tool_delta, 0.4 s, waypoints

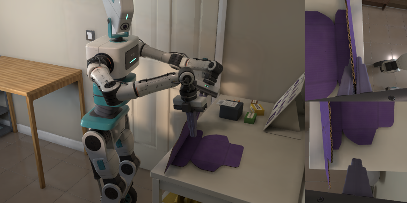R 172 664 1228, 16 99 3, 85 -12 -51, 0. L 214 709 1517, -41 82 -41, -90 -28 34, 3. Base. Camera 1694, 0 39 92, 100 0 0

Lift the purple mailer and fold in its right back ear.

R500500500 L499509500524500514497 B500500500
